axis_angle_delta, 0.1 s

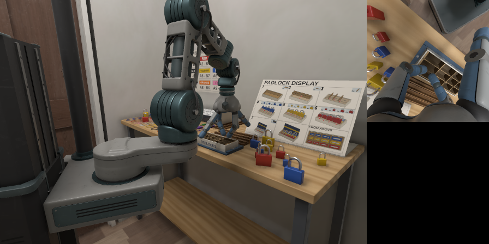R 475 173 890, 1 3 -100, -25 97 3, 12, tips 0 -16 157, 124 0 138, 0 15 157, -124 0 138. Base. Camera 90 -571 1146, 26 94 -24, 96 -27 -4

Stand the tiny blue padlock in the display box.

position: 2.6 -4.9 0.9; rotation: -0.03 -0.08 -1.00 12.0; gripper: 1.2; thumb: 0.0 0.1 0.0; index: 0.0 0.0 0.0; middle: 0.0 0.0 0.0; ring: 0.0 0.0 0.0
base: 0.0 0.0 0.0
